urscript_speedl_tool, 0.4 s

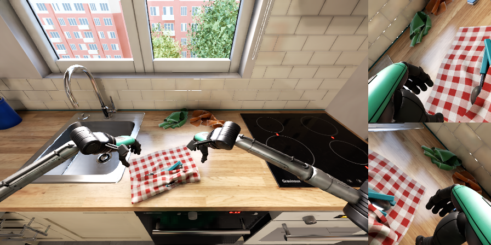R 64 471 366, -5 100 -3, -34 1 94, 50, tips 15 14 125, 21 79 125, 4 79 125, -13 80 122, -28 82 109. L -212 476 349, 4 100 -4, -33 -2 -94, 50, tips 15 -14 124, 21 -79 125, 4 -79 126, -12 -80 122, -28 -82 110. Base. Head 0 39. Camera 714, 0 64 77, 100 0 0

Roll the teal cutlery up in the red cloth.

speedl(in_tool([0.038, 0.082, 0.033, 0.20, -0.03, -0.08]), a=5) # right
rq_move(122) # right
set_thumb([0.000, 0.000, 0.000]) # right
set_index([0.000, 0.000, 0.000]) # right
set_middle([0.000, 0.000, 0.000]) # right
set_ring([0.000, 0.000, 0.000]) # right
set_little([0.000, 0.000, 0.000]) # right
speedl(in_tool([0.015, 0.016, 0.034, -0.18, 0.01, -0.22]), a=5) # left
rq_move(121) # left
set_thumb([0.000, 0.000, 0.000]) # left
set_index([0.000, 0.000, 0.000]) # left
set_middle([0.000, 0.000, 0.000]) # left
set_ring([0.000, 0.000, 0.000]) # left
set_little([0.000, 0.000, 0.000]) # left
set_base([0.000, 0.000, 0.000])
set_head([0.00, 0.00])
